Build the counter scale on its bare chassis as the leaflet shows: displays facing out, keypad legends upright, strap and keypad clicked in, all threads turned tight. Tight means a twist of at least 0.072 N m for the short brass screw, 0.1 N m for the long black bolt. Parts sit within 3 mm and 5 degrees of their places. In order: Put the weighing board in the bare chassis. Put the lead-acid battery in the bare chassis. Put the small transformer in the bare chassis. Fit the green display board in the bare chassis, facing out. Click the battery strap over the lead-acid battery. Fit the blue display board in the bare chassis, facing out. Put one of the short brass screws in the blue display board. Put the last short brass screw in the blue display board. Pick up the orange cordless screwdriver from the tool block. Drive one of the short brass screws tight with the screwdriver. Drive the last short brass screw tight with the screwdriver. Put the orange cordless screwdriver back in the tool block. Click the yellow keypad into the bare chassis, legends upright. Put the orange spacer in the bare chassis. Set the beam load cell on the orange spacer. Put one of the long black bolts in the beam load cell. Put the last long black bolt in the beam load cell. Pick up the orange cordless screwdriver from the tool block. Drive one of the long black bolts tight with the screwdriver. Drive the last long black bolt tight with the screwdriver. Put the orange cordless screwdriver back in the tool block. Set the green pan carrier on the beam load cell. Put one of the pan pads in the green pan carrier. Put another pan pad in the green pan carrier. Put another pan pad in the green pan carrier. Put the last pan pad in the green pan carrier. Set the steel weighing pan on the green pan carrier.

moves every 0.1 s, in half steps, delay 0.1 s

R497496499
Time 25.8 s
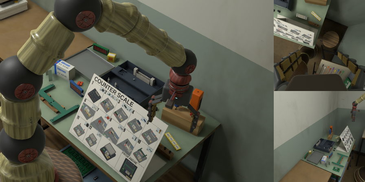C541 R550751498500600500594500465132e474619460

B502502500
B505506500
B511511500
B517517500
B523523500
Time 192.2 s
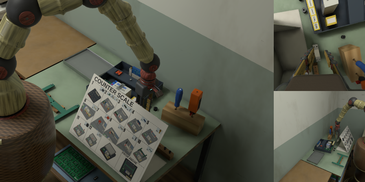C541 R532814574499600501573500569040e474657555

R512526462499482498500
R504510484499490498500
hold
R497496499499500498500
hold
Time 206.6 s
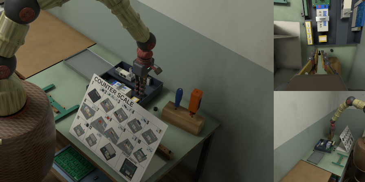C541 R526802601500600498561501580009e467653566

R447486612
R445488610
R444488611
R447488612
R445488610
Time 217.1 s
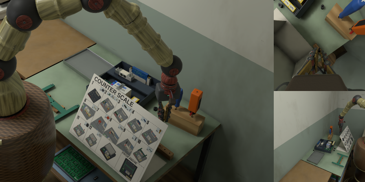C541 R549796555501600499598499518009e477652541

R442468601501516502500
R441478604501516502500
R442484608503516501500
R440488609503516501500
R440490609501516502500
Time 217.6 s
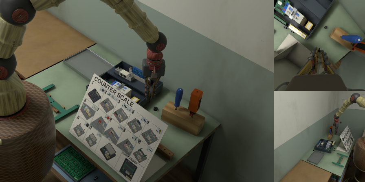C541 R535789582501600499600499503009e466645554

R439490607501516502500
R439490607503516501500
R439490607503518501500
R441494606503518501500
R441500606500516500500
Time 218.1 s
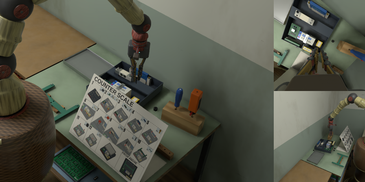C541 R519788611500600499599499488009e458644568

R442512605500514500500
R444522604503516501500
R445530602503516501500
R444536597503514501500
R452538583503512501500
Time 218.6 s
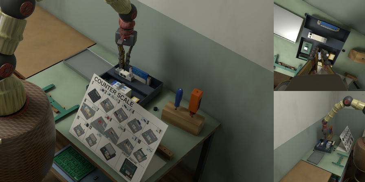C541 R505793639500600498597499474009e452649584

R462538565503510501500
R476528538502506499500
R487518517502504499500
R495508503
R499500498
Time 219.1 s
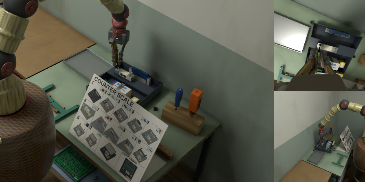C541 R498801651500600498595499467009e450657594

hold
hold
R500500500
R500502500
R500504500
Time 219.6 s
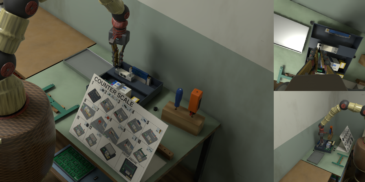C541 R499802651500600499594500467009e451658594

R499508498
R498508497
R496504498
hold
R497498499
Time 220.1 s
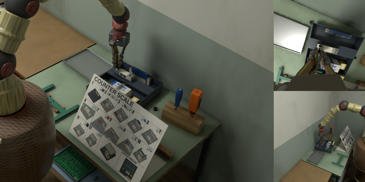C541 R499804651500600499594500467009e451660595

hold
hold
R498500497
R498506497
R496516498
R497522499
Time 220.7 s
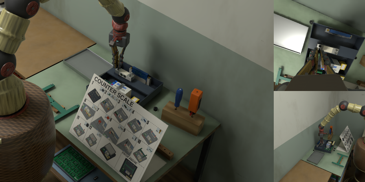C541 R499806651500600499594500467009e452660595

R497522499
R499516498
R497508499
R497504499
hold
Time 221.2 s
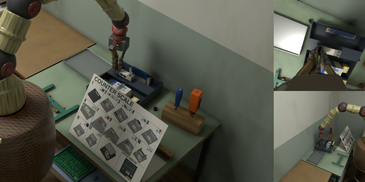C541 R499811651500600499594500467009e453664597

hold
R497500499500498500510
R497500499500498500508
R497500499500500500500
hold
